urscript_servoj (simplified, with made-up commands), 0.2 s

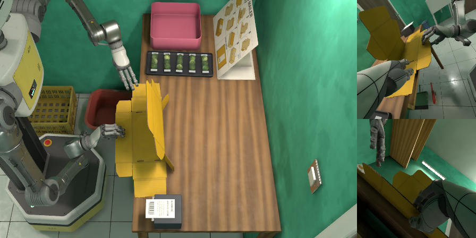R joints 14 23 -84 76 -104 -84 122, 429 -12 803, 96 12 -24, 21 19 96, 13, tips 16 35 134, 25 66 135, 6 63 135, -11 64 131. L joints -1 71 -35 135 55 -42 -7, 399 284 847, 1 -2 -100, -52 86 -2, 37, tips 30 -105 101, 29 -155 105, 5 -162 115, -19 -156 105. Torso joints 782. Base. Camera 668 -899 2418, 1 52 -85, 100 4 4
right: servoj([0.2451, 0.4043, -1.4645, 1.3248, -1.8180, -1.4615, 2.1317])
right: rq_move(223)
right: set_thumb([0.016, 0.035, 0.134])
right: set_index([0.025, 0.066, 0.135])
right: set_middle([0.006, 0.063, 0.135])
right: set_ring([-0.011, 0.064, 0.131])
left: servoj([-0.0198, 1.2401, -0.6123, 2.3574, 0.9600, -0.7382, -0.1243])
left: rq_move(163)
left: set_thumb([0.030, -0.105, 0.101])
left: set_index([0.029, -0.155, 0.105])
left: set_middle([0.005, -0.162, 0.115])
left: set_ring([-0.019, -0.156, 0.105])
set_torso([0.782])
set_base([0.000, 0.000, 0.0000])

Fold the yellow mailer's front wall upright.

right: servoj([0.2510, 0.3995, -1.4540, 1.3254, -1.8023, -1.4491, 2.1266])
right: rq_move(239)
right: set_thumb([0.017, 0.038, 0.134])
right: set_index([0.025, 0.062, 0.135])
right: set_middle([0.006, 0.058, 0.135])
right: set_ring([-0.011, 0.059, 0.131])
left: servoj([-0.0229, 1.2413, -0.6109, 2.3597, 0.9577, -0.7370, -0.1236])
left: set_index([0.028, -0.154, 0.104])
left: set_middle([0.005, -0.165, 0.111])
set_base([0.000, 0.000, 0.0001])
